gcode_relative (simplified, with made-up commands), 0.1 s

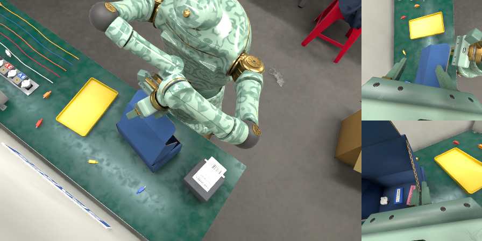R 503 -14 120, 82 -16 -55, -19 -98 0, 2. L 554 56 286, 20 -47 -86, -93 18 -32, 75. Base. Camera 808 323 1078, -36 -17 -92, -60 79 9

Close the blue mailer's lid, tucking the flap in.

T1 G91 G1 X0.0 Y0.0 Z0.0 A0.0 B0.0 C0.0 S3.3
T2 G91 G1 X-6.3 Y1.5 Z-11.9 A0.0 B0.0 C0.0 S75.8
